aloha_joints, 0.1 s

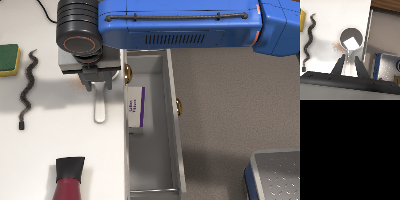R joints -91 36 51 -14 93 88, 325 787 844, 25 0 -97, 3 -100 1, 40. Camera -262 676 1580, 59 -2 -81, -5 -100 -1
[-1.586, 0.624, 0.888, -0.250, 1.630, 1.544, 0.31]

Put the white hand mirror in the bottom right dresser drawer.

[-1.585, 0.624, 0.893, -0.250, 1.625, 1.545, 0.31]
